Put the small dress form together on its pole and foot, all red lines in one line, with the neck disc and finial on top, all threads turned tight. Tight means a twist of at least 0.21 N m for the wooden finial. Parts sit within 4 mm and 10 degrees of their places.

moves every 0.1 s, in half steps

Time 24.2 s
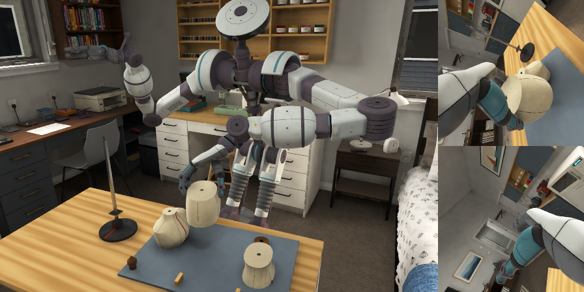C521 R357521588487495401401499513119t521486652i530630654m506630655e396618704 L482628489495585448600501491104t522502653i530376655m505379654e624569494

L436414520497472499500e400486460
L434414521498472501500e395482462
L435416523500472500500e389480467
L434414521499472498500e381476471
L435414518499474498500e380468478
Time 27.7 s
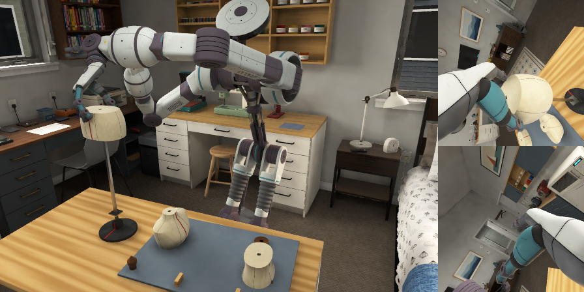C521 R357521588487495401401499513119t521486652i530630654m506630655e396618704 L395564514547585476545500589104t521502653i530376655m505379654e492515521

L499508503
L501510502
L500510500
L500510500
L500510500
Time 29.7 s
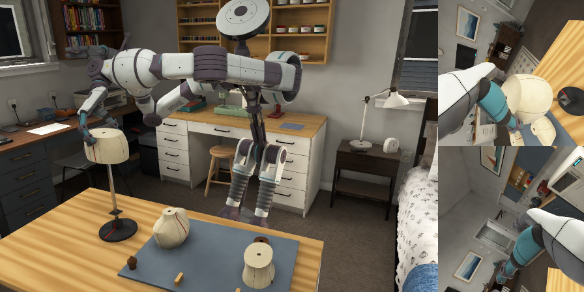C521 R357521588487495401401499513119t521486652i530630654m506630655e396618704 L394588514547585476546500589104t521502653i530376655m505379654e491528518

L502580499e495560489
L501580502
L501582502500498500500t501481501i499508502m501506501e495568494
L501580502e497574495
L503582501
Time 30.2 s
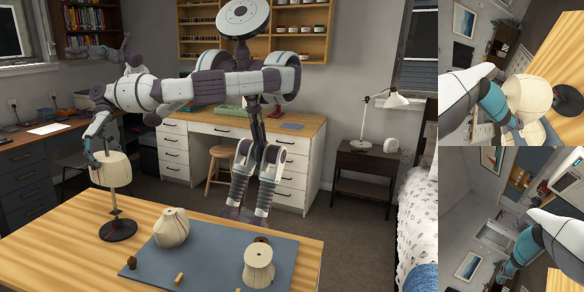C521 R357521588487495401401499513119t521486652i530630654m506630655e396618704 L395610514547585477545500590104t522502653i530375655m506379655e490546515

L500578500e500564500
L500580500e500574500
L501580502
L501578502
L500574500e502568508
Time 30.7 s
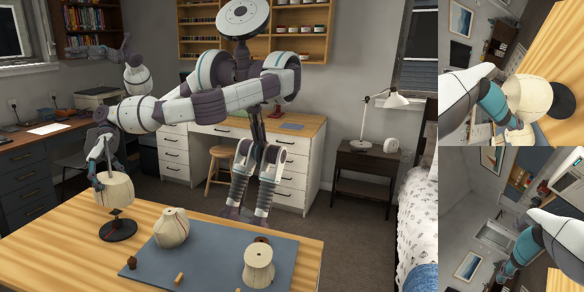C521 R357521588487495401401499513119t521486652i530630654m506630655e396618704 L394631514547585476545500589104t522502653i530375655m506379655e489563516

L501566502e504566509
L503554501e502542508
L502534499e500520504
L503526501500498500500e499514503
L501514502
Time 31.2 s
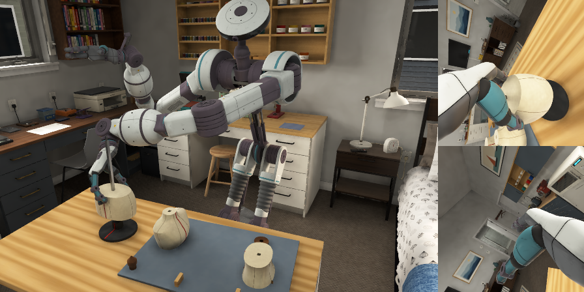C521 R357521588487495401401499513119t521486652i530630654m506630655e396618704 L395643514548585477544500590104t522501653i530375655m506378655e489574518

L498506501
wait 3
L500500500500500500500
hold
hold
Lt499482501i501510502m500507500
Lt499484501i501508502m500506500
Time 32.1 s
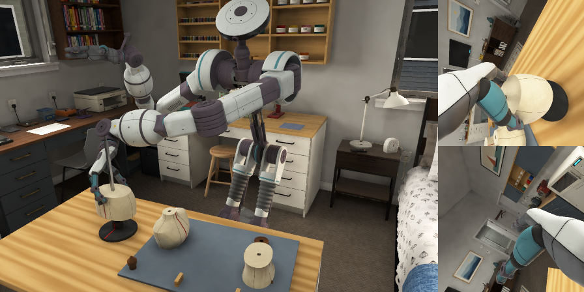C521 R357521588487495401401499513119t521486652i530630654m506630655e396618704 L395643514547585476544501590104t522502653i530376655m506379655e489574518

Lt500494501i500503501m500502500
Lt501500500i499499500m500500501
Lt500501500i499499500m500499500
Li500499500
Lt500501500i500499500m500499500
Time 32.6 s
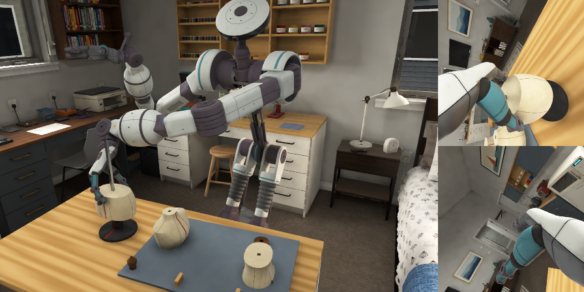C521 R357521588487495401401499513119t521486652i530630654m506630655e396618704 L395643514547585476544501590108t522504653i529372654m506377655e489574518

Lt500502500i500499500m500498500
Lt500505500i500499499m500494500
Lt500509499m500494500
Lt500506499i501498500
hold
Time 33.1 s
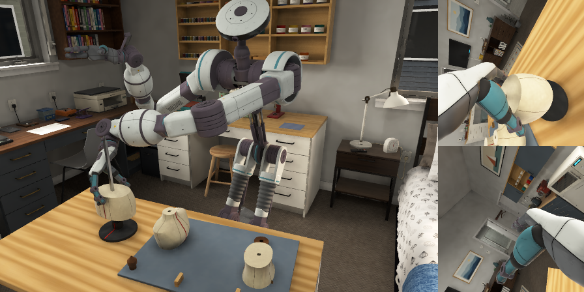C521 R357521588487495401401499513119t521486652i530630654m506630655e396618704 L395643514547585476544501590119t521513652i530370653m506371655e489574518

hold
hold
hold
Lt500498501i500501501m500502500
L491486504t500501500m500499500
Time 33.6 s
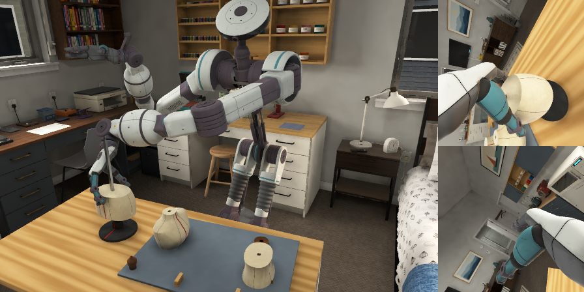C521 R357521588487495401401499513119t521486652i530630654m506630655e396618704 L395643514547585476544501590119t522512652i530369653m506371655e489574518

L481466511
L472440525500502500500
L471422541500506500500
L488422562500510500500e485456510
L512432579500514500500t500499500i499500500m500501499e496460497
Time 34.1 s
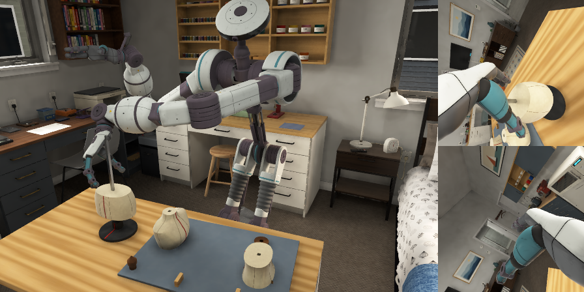C521 R357521588487495401401499513119t521486652i530630654m506630655e396618704 L389627523546585475547500588119t522514652i530373654m506370655e484566522

L534446588500518500500t500496501i500503500m500505499e507472488
L549458587502520499500t500496501e515482480
L570470566502524499500t500494501i500501500m500501500e533482462
L589480537501526497500t500498501m500501501e553456443
L598492497501526497500e568420434
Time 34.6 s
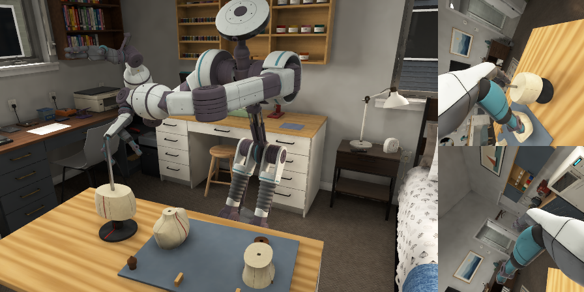C521 R357521588488495401401499513119t521486652i530630654m506630655e396619704 L404617542539585465565501576113t522508653i530375655m506374654e492558513

L600506463501524497500e585430428
L595516440504520498500m500501500e599466425
L590522429504518498500e607488428
L587522427502518499500e612494432
L586520429501518497500e615496440
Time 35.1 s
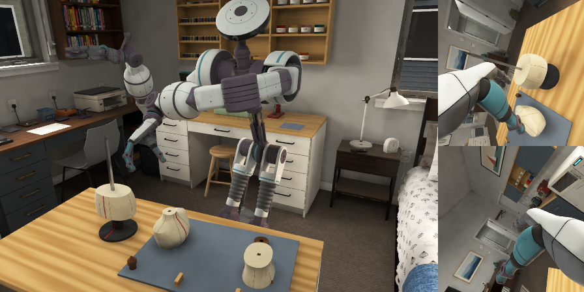C521 R357521588488495401401499513119t521486652i530630654m506630655e396619704 L428621527531585457580501560113t522509653i530375655m506375655e519547494

L585520432501518497500e621496443
L584518430502518499500e626496452
L586522429502518499500e636516456
L585518428500520500500e642516467
L586522429500520500500e643508475
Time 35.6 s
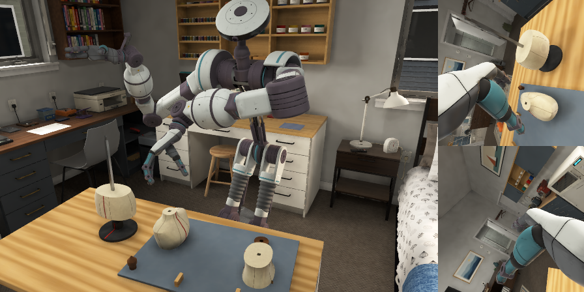C521 R357521588488495401401499512119t521486652i530630654m506630655e396619704 L451626509524585452590500545113t522509653i530375655m506375655e554549483

L584518430500518500500e642500485
L587522431502518499500e644500495
L584518430500518500500e648500504
L586520429500520500500e647504515
L586520429500520500500e645504523
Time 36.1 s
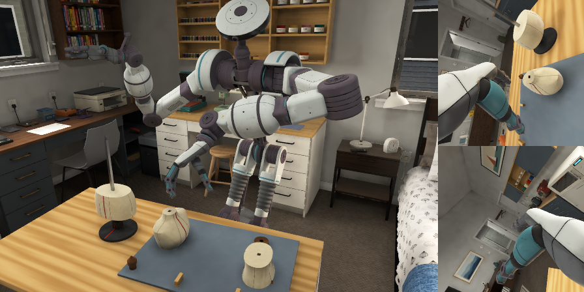C521 R357521588488495401401499513119t521486652i530630654m506630655e396618704 L474631490515584448596500527113t522509653i530375655m506375655e593549483

L586520429501518502500e640504532
L586520429503518501500e633504540
L584520430502520499500e624504544
L584522430500520500500e612504548
L585526432500518500500e600506549
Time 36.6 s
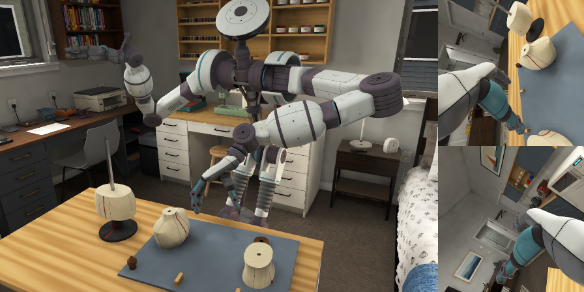C521 R357521588488495401401499513119t521486652i530630654m506630655e396619704 L497637472505585447600500509113t522509653i530375655m506375655e628550494

L586528434500518500500e592506551
L587540440500520500500e580514550
L585550446501520502500e569518546
L576554454503518501500e551514535
L565552464500516500500e535516527
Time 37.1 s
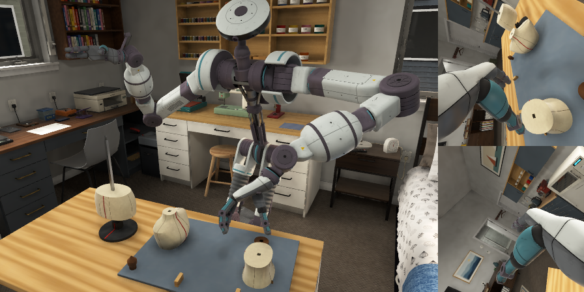C521 R357521588488495401401499513119t521486652i530630654m506630655e396619704 L520648457494585447600501491113t522509653i530375655m506375655e648553507

L550542474499512498500e526516521
L536532483500508500500
L522518490500504500500
hold
hold
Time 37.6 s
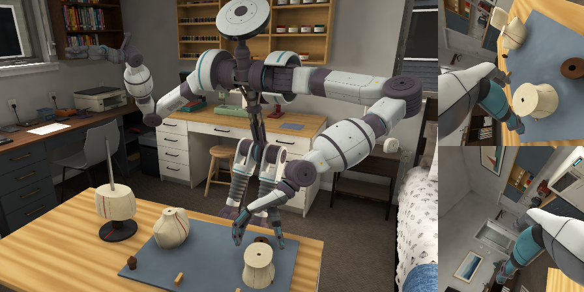C521 R357521588487495401401499513119t521486652i530630654m506630655e396618704 L528655453491585447599501484113t522509653i530375655m506375655e652555511

hold
L498514501
L499528503
L501544502
L500550500i500501500m500501500
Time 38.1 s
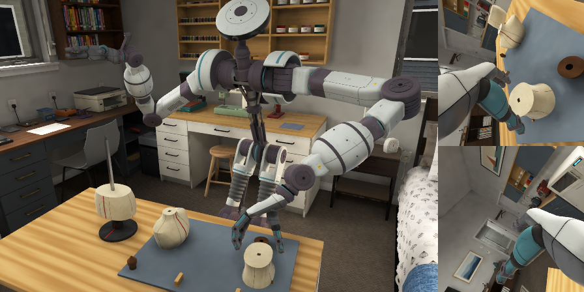C521 R357521588487495401401499513119t521486652i530630654m506630655e396618704 L528661453491585447599500484113t522509653i530375655m506375655e650557509

L500550500500502500500t500496500i500505500m500504500
L500538500m500504500
L501526502t500497500m500503500
L501518502t500498500i500501500
L500508500t499500500
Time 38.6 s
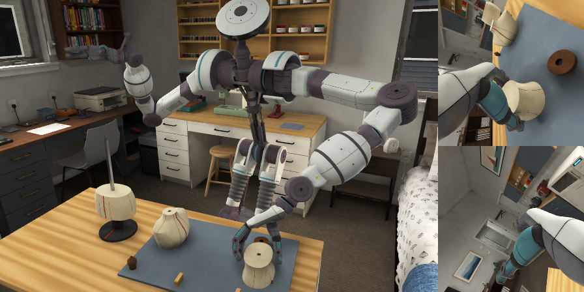C521 R357521588487495401401499513119t521486652i530630654m506630655e396618704 L528670453491585448599500483103t522504654i530380655m506379655e647560507

L500502500t499498500i500501500
Lt500493501i500504501m500502500
Lt500499500i500502500m500503500
Lt500498500i500503500m500505500
Lt500499499m500505500
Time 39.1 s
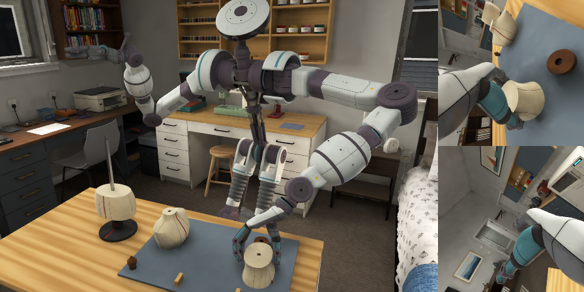C521 R357521588487495401401499513119t521486652i530630654m506630655e396618704 L528671453491585448599500483097t521501654i529384655m506383655e647561507

Li500503500m500505500
Lt500498500m500505500
Lt500496500i500503500m500505500
Lt500496500i500503500m500505500
Lt500497500m500499500
